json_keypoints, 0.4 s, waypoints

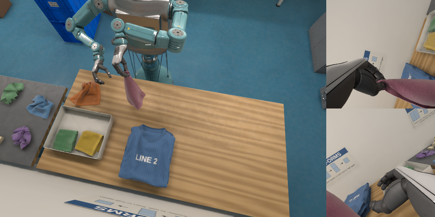R 483 -143 1021, 52 82 -25, 85 -53 0, 44, tips 15 18 124, 21 76 126, 4 76 125. L 533 48 1212, 39 48 -79, -92 20 -33, 0, tips 16 -46 122, 21 -56 125, 3 -53 124. Base. Camera 980 336 1982, -36 -8 -93, -20 98 -1
{"right": {"points": [420.3, -241.1, 1050.4, 455.6, -125.8, 1020.6, 509.4, -159.8, 1020.9], "thumb": [15.3, 17.7, 124.4], "index": [21.5, 76.2, 125.6], "middle": [3.9, 76.3, 125.1]}, "left": {"points": [486.9, -9.1, 1306.8, 523.9, 50.2, 1208.8, 542.4, 46.2, 1215.4], "thumb": [15.5, -46.1, 121.8], "index": [21.1, -56.0, 125.1], "middle": [3.1, -53.0, 123.7]}, "base": [0.0, 0.0, 0.000]}

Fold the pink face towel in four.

{"right": {"points": [420.3, -241.1, 1050.6, 455.6, -125.9, 1020.9, 509.6, -160.0, 1021.1], "thumb": [15.4, 17.4, 124.4], "index": [21.4, 76.3, 125.5], "middle": [4.0, 76.4, 125.1]}, "left": {"points": [486.9, -9.2, 1306.9, 523.9, 50.2, 1208.9, 542.3, 46.2, 1215.4], "thumb": [20.1, -74.9, 105.0], "index": [19.7, -31.3, 112.7], "middle": [4.5, -43.5, 118.7]}}
